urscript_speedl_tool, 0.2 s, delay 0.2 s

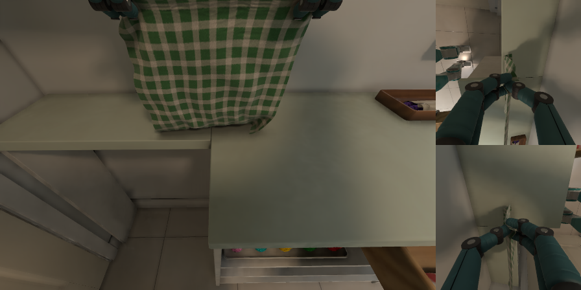R 109 13 255, 0 98 20, -1 20 -98, 0, tips 0 -4 142, 12 4 144, -12 6 145. L -116 15 257, 0 98 18, 1 -18 98, 0, tips 0 2 142, 12 -2 144, -12 -3 144. Base. Head 0 44. Camera 1046, 0 69 72, 100 0 0

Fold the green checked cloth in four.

speedl(in_tool([0.073, 0.114, -0.062, -0.20, 0.00, 0.00]), a=5) # right
rq_move(255) # right
set_thumb([0.000, 0.000, 0.000]) # right
set_index([0.000, 0.000, 0.000]) # right
set_middle([0.000, 0.000, 0.000]) # right
speedl(in_tool([-0.069, -0.115, -0.062, 0.23, 0.00, 0.01]), a=5) # left
rq_move(255) # left
set_thumb([0.000, 0.000, 0.000]) # left
set_index([0.000, 0.000, 0.000]) # left
set_middle([0.000, 0.000, 0.000]) # left
set_base([0.000, 0.000, 0.00])
set_head([0.00, 0.00])
